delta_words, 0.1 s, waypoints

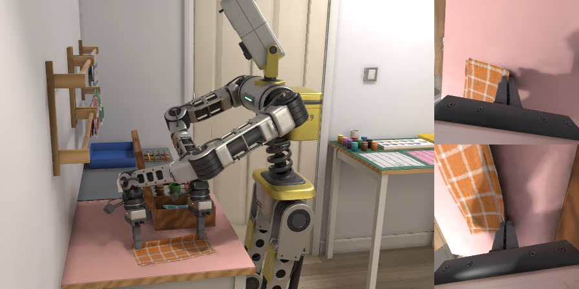R -43 696 1464, 4 98 -20, -37 20 91, 2. L -240 697 1382, 10 98 -19, -38 21 90, 2. Base. Camera 716, 0 25 97, 100 -2 0

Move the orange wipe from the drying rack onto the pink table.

R right 1 down 2 away 1 tipaway 0 open 1 L left 2 down 1 away 1 tipleft 1 open 1 B501500500
